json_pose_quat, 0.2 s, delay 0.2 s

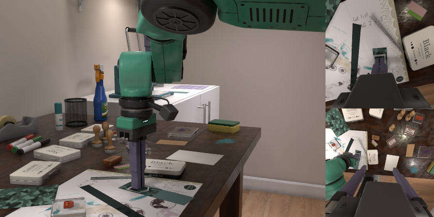R 516 -162 263, 0 0 -100, 0 -100 0, 80. L 491 4 18, 0 0 -100, -20 -98 1, 2. Camera 174 661 288, 37 -92 -16, -93 -37 0
{"right": {"position": [0.516, -0.162, 0.263], "rotation": [0.000, 1.000, 0.000, -0.001], "gripper": 0.080}, "left": {"position": [0.491, 0.004, 0.018], "rotation": [0.003, 0.995, -0.100, -0.002], "gripper": 0.002}}

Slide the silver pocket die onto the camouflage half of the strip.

{"right": {"position": [0.516, -0.162, 0.264], "rotation": [0.000, 1.000, 0.000, 0.000]}, "left": {"position": [0.480, 0.006, 0.059], "rotation": [0.001, 0.995, -0.100, 0.001], "gripper": 0.060}}
